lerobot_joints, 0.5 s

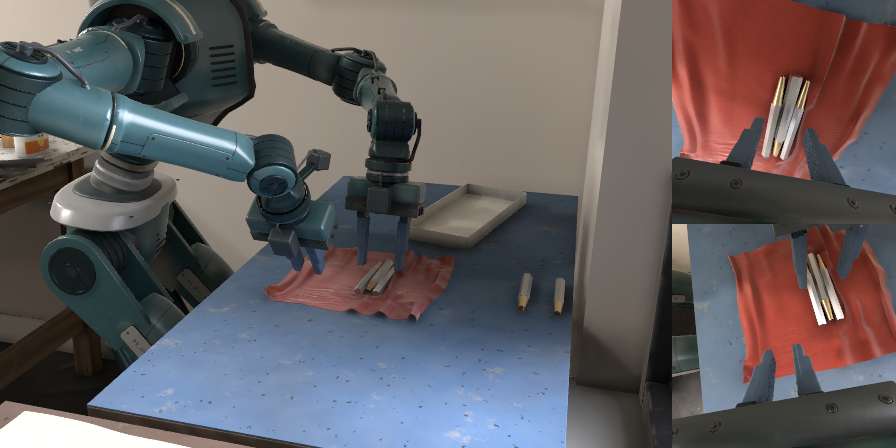R joints 74 96 -97 126 -69 49 -63, 312 -292 58, 12 56 -82, 98 -21 0, 22. L joints 75 -17 -89 61 80 -79 -24, 407 -200 35, -4 -16 -99, 98 -20 -1, 48. Torso joints 318. Base. Camera 502 -1342 475, -13 94 -32, 99 15 1
{"right_j1.pos": 73.6, "right_j2.pos": 96.0, "right_j3.pos": -97.0, "right_j4.pos": 125.5, "right_j5.pos": -69.4, "right_j6.pos": 49.3, "right_j7.pos": -63.4, "right_grip.pos": 20, "left_j1.pos": 75.3, "left_j2.pos": -16.6, "left_j3.pos": -89.4, "left_j4.pos": 60.7, "left_j5.pos": 79.6, "left_j6.pos": -78.9, "left_j7.pos": -24.2, "left_grip.pos": 43, "t1.pos": 318.1, "forward.pos": 0.0, "left.pos": 0.0, "turn_left.pos": 0.0}

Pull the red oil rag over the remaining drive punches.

{"right_j1.pos": 73.4, "right_j2.pos": 92.1, "right_j3.pos": -95.5, "right_j4.pos": 127.3, "right_j5.pos": -79.0, "right_j6.pos": 51.4, "right_j7.pos": -52.1, "right_grip.pos": 20, "left_j1.pos": 72.2, "left_j2.pos": 3.5, "left_j3.pos": -86.5, "left_j4.pos": 89.6, "left_j5.pos": 78.4, "left_j6.pos": -73.1, "left_j7.pos": -16.6, "left_grip.pos": 19, "t1.pos": 318.5, "forward.pos": -0.2, "left.pos": 0.0, "turn_left.pos": 0.0}
